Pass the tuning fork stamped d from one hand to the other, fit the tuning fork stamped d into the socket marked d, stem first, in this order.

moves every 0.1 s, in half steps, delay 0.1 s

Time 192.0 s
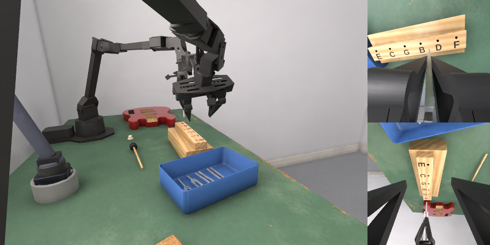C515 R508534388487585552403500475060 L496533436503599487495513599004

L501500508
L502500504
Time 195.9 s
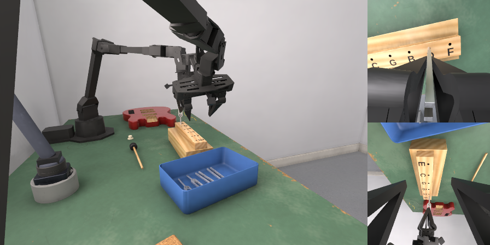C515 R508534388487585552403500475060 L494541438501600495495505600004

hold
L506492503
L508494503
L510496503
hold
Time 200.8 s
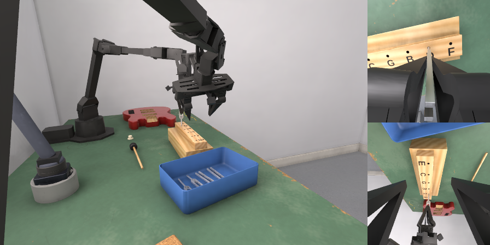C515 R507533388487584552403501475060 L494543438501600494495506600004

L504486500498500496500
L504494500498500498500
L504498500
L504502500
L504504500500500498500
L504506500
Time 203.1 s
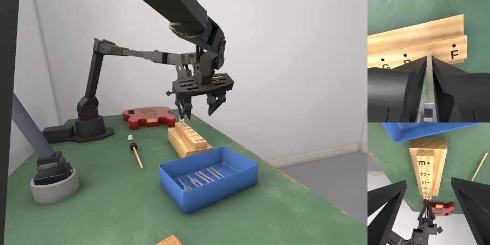C515 R507533388487584552403501475060 L495548438501600494495506600004

hold
hold
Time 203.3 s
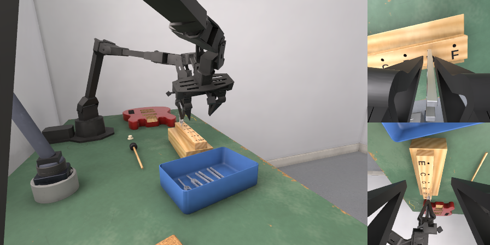C515 R507533388487584552403501475060 L495548438501600494496506600018

L502488500500500498512
L502472500
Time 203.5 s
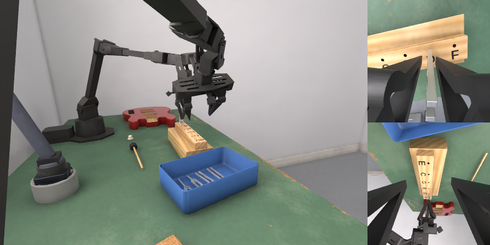C515 R507533388487584552403501475060 L495548438501600494496506600018

L502450500500500498513
L504412500
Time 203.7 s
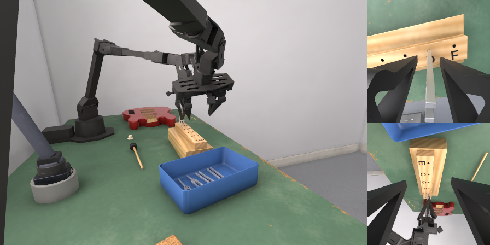C515 R507533388487584552403501475060 L495548438501600494496506600030

L504376500498500496505
L502350500
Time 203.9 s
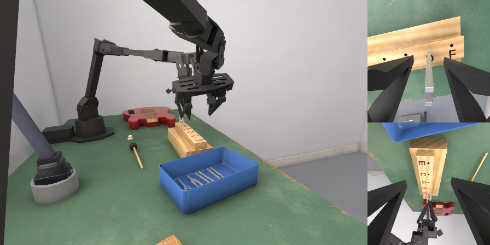C515 R507533388487584552403501475060 L494545438499600495496505600040

L500336500
L498350500
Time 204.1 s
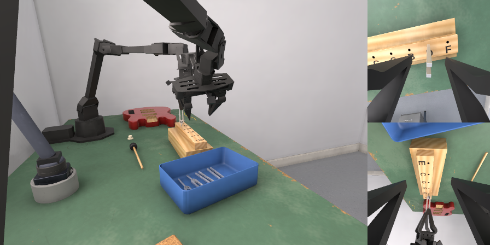C515 R507533388487584552403501475060 L494536438499600495496505600044

L498376500
L498420500
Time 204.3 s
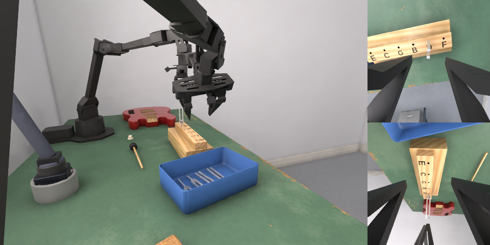C515 R507533388487584552403501475060 L494523438500600495496505600044

hold
hold
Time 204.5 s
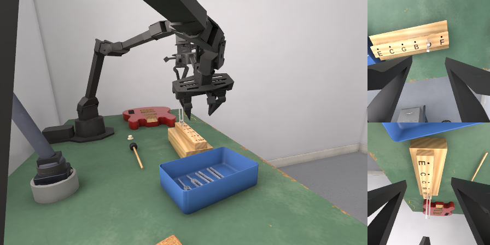C515 R507533388487584552403501475060 L494517439500600495496505600044

hold
hold
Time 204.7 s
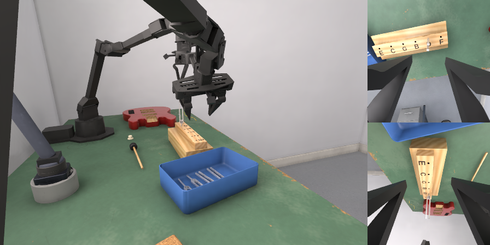C515 R507533388487584552403501475060 L494515439500600495496505600044

hold
hold
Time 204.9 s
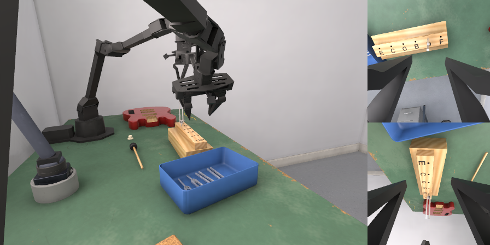C515 R507533388487584552403501475060 L494515439500600495496505600044

hold
hold
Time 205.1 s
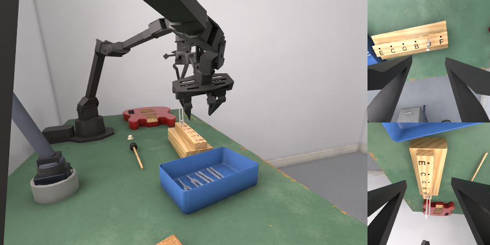C515 R507533388487584552403501475060 L494515439500600495496505600044

hold
hold
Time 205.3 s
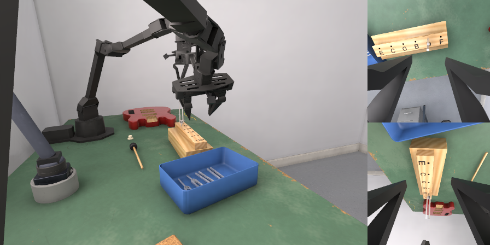C515 R507533388487584552403501475060 L494515439500600495496505600044

hold
hold
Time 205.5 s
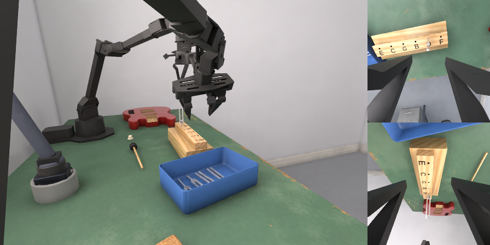C515 R507533388487584552403501475060 L494515439500600495496505600044

done
